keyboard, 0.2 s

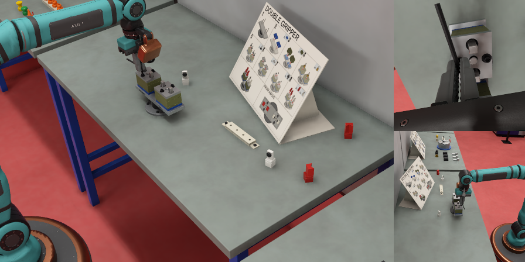R -271 979 1620, 1 100 0, 78 -1 63, 5. Base. Camera 1119, -5 62 79, 100 8 0

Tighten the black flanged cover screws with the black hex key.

> a1 s1 q5 x5
